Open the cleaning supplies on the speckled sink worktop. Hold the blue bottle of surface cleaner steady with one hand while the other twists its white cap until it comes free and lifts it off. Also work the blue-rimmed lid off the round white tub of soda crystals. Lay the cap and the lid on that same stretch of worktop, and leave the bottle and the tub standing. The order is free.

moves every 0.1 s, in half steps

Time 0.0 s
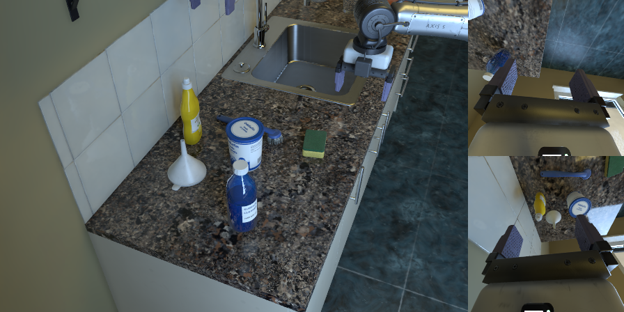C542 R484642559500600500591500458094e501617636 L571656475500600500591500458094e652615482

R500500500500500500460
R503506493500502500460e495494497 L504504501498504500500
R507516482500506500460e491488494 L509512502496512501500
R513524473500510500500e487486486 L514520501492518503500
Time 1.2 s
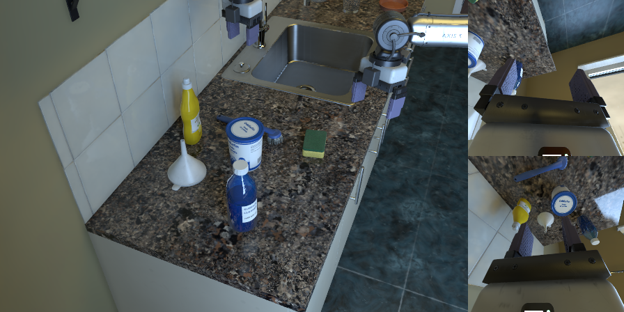C542 R506654536500600500576500434052e499620618 L581669476491598480556488418094e665619479

R566514449500516500500e508520442 L519524503484534499500
R566512449500516500500e510518441 L519524503484534499500
R566512449498516500500e511516439 L518524501483534497500
R566512449498516500500e513512439 L516524501481532495500
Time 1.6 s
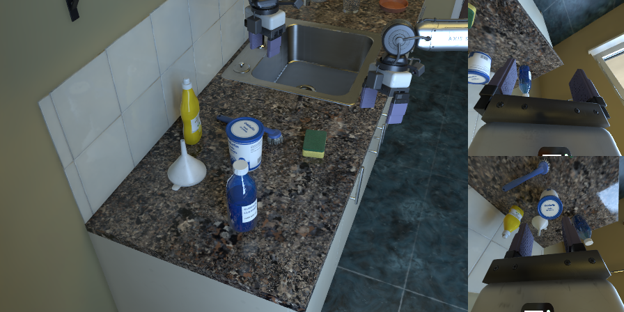C542 R520657525500600500567500426052e501624605 L584674476486594470534476409094e670619478

R568512449500514500500e515512436 L518524501481532495500
R568510449500514498500e516508434 L518522501481532495500
R568510449500514498500e518508434 L518522501480532493500
R566510451500516500500e525514434 L519524503480532491500
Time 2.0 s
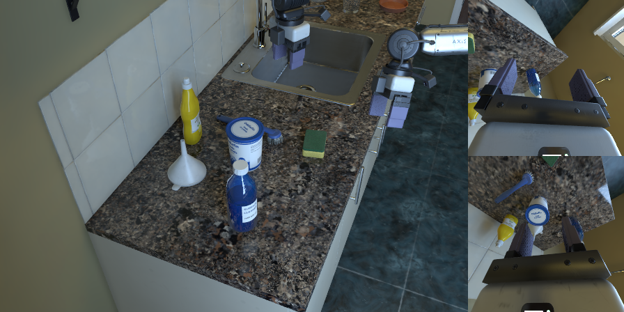C542 R534659514500600500559500419052e504626591 L588679476482590460511462408094e674618478

R566512449500516500500e527510434 L519526503482532491500
R566512449500514500500e527506436 L519524503482530491500
R566510449500514500500 L518524501480530491500
R564512452500512500500 L520526500478530490500
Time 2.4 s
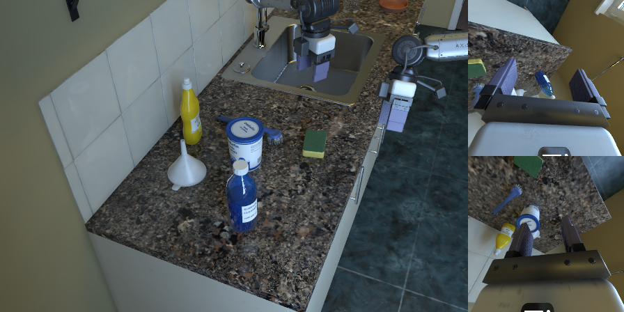C542 R548661503500600501549501413052e511629577 L592685477478585452487449415094e676618477

R563512454500512498500 L523526502477530488500
R555512457498510500500 L519526505480528489500
R550510460498510500500 L519524503482526489500
R543510466500508500500 L519524503484522489500
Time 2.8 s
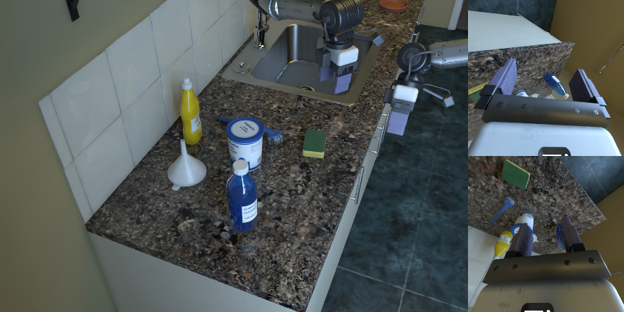C542 R560664494500600500542500409052e520633566 L597690477474579445466439428094e678618477

R537508469500508500500 L517522503484518491500
R532508474500506500500 L515520503486514492500
R527508479500504500500 L513516502491512494500
R516504487 L508510501493508495500
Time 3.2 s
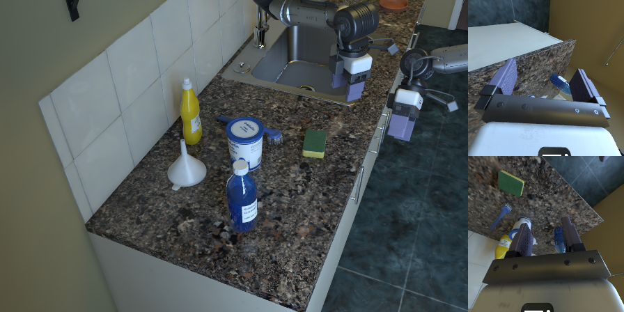C542 R566666489500600501539501408052e527634560 L600694478472576441456435438094e678619478

R507502493498502500500
hold
R500500500
hold
B502500497
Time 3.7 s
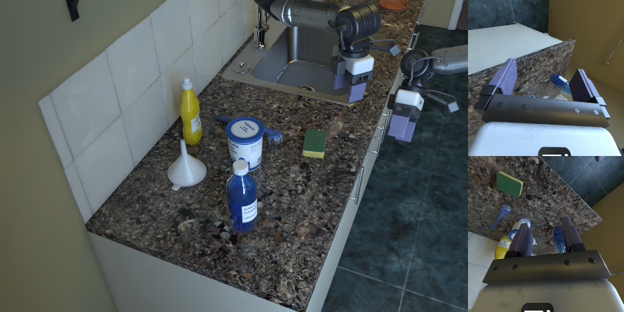C542 R566666489500600500538500408052e528634559 L600694478473575440455435439094e678619478

B506500489
B513500478
B520500466
B527501455
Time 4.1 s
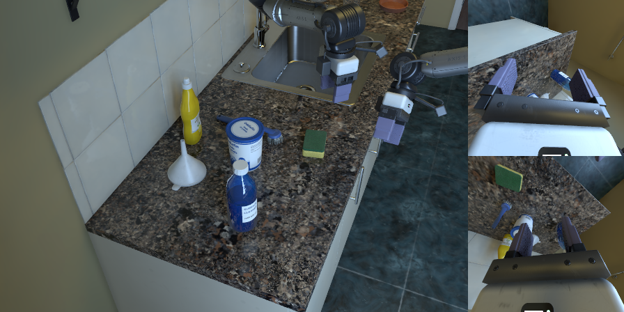C542 R556666489500600500531500405052e524634561 L589694475468575442451435442094e669619471

B532502446
B537504438
B542506431
B545508425
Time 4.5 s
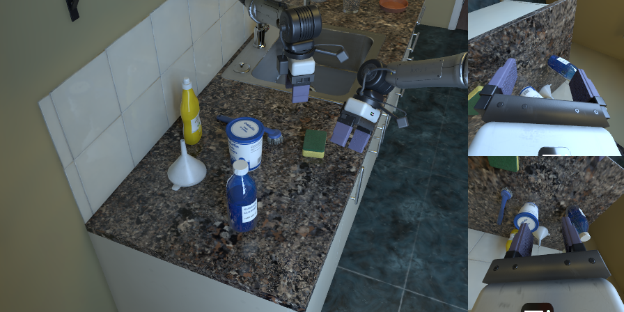C542 R532666490500600500513500401052e514634567 L562694471458575449441435453094e642619453

B547511421
B548515420
B547518420
B545520421
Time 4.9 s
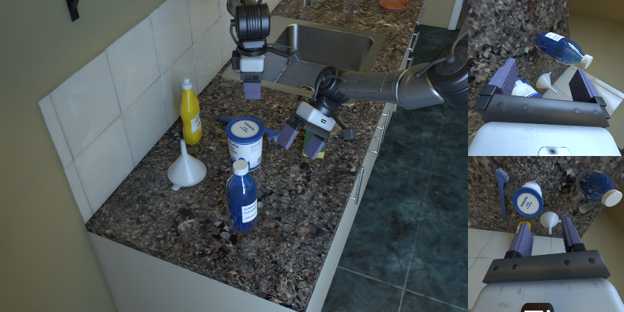C542 R506666495500600500489500401052e507634575 L531694469447575461431435468094e604619433

B542521423
B538522428
B532522435
B527520443
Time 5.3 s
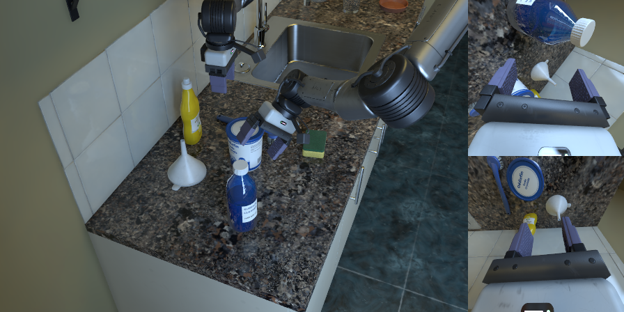C542 R489666503500600500469500405052e506634581 L508694473440575472426435483094e570619422

B522518451
B517515461
B512511472
B506507484
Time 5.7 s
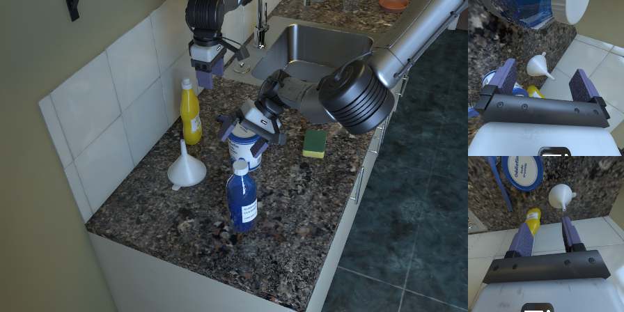C542 R483666508500600500459500409052e508634584 L498694476438575479425435490094e552619419

hold
hold
hold
hold
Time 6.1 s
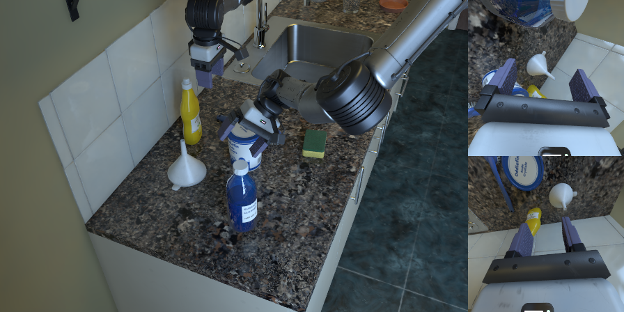C542 R483666508500600500459500409052e508634585 L498694476437575479425435491094e551619419

R504504487500502500500 L506508497494506501500
R506508477500506500500 L511514494488510502500
R508510466500508500500 L517522491484514503500
R507514460500508500500 L521526492481518506500
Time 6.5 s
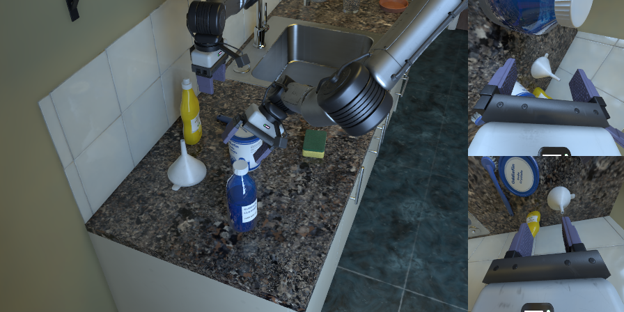C542 R484667503500600500455500411052e509635580 L500697475434572478426433503094e552620419

R507516452500510500500 L523530494477522506500
R508520446500512500500 L527532493472522505500
R507520440500514500500 L527530493470522505500
R507522436500514500500 L529530493470522505500e510520510
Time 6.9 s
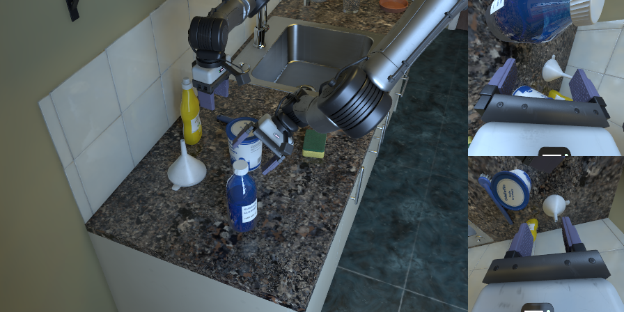C542 R485672491500600500447500415052e511636569 L506704473427564476431433529094e552623421

R506520434498514500500 L531530492470522503500e521530506
R508520433498514500500 L531530492470522503500e529534503
R510518433500516502500 L529528493470520505500e531536502
R512516431500518502500 L528528489469520506500e531534504
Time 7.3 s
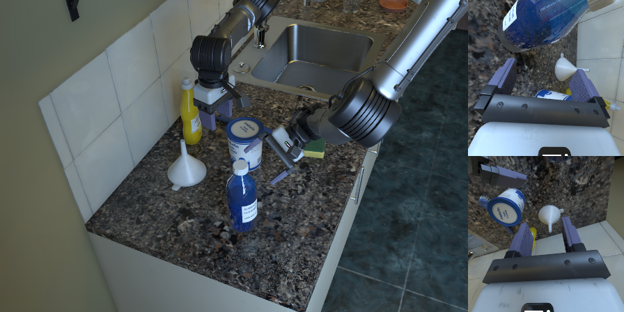C542 R487676476500600500437500422052e514635555 L512710472421556474440440553094e558630422

R514512432500520500500 L528528489466518504500e533534504
R516508434498520500500 L528526487466518504500e533532504
R521502435498522500500 L526526487468518504500e533530504
R523496439500522500500 L523526484468516504500e533528504
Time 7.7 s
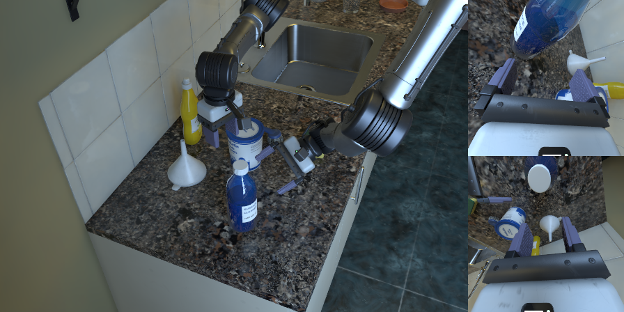C542 R491677462500600500426500433052e518632541 L518716469416547472450454574094e565637423

R526492451500522500500 L521526484466514504500e534528506
R526490463500522500500 L519524482466514504500e534526506
R526492475500522500500 L515522483466514504500e530522507
R523492482500520500500 L511520480466514502500e520518509
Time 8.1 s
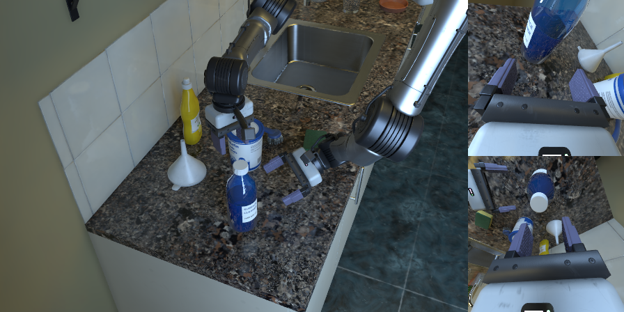C542 R496675455500600500416500446052e522630532 L521721465412537471460474588094e571642425

R520496488500518500500 L503518481468512502500e516516509
R517500493500516500500 L497516482470510503500e518516509
R514508497500512500500 L493514483474508503500
R510514500500510500500 L487510486478506502500
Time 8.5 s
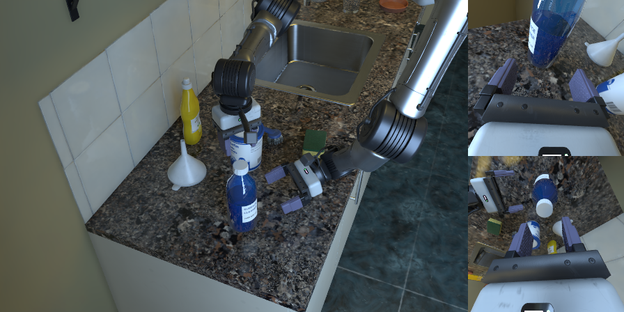C542 R499676454500600500411500455052e525631531 L521724461409529470466492594094e574646427

R506518501500510500500 L482506489482504501500
R504518501500508500500 L484502491486504501500
R502512502 L491502496492502499500
R500504500 L496500499
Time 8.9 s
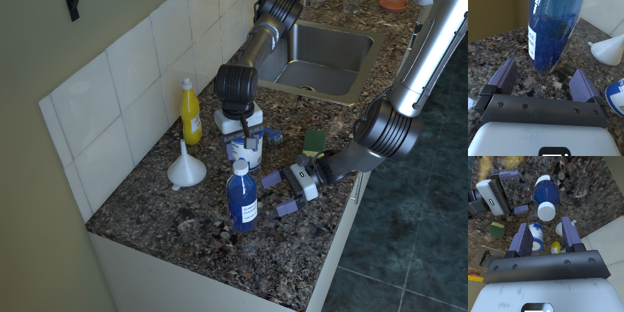C542 R500679454500600500409500459052e526633531 L518725459408526469469501595094e573646428

hold
hold
R500514498 L482506493
R500528498 L465512486
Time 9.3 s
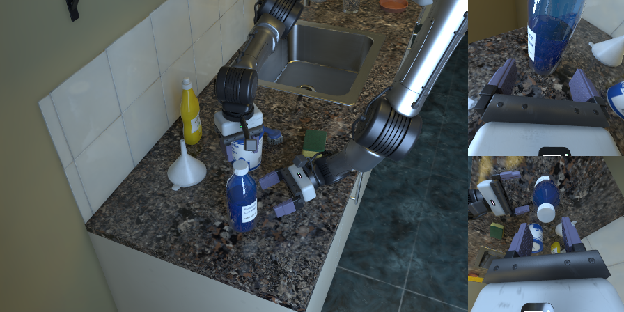C542 R500681454500600500409500459052e526633531 L515726459408526469468500595094e573646429

R500534498 L454512482
R500536498 L452510482
R500536498 L454506484
R500532500 L457502486
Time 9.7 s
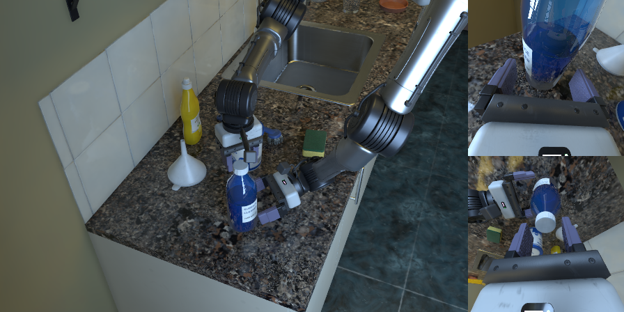C542 R500689453500600500409500459052e528633529 L506727455408526469468500595094e570646432

R500528500 L461502485
R500526500498502500493 L463502488500500500493
R500520500 L472502491
R500514502500500500500 L480500493
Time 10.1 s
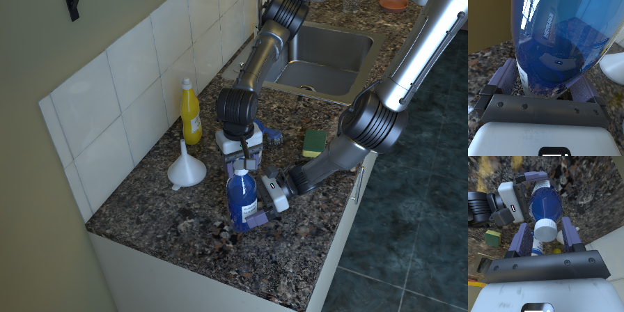C542 R500694453500600500408500460052e530633528 L498728453408526469468500595093e567646435

R500506500 L489500496
L496500499500500500493
R500500500500500500494
L502500500500500500493
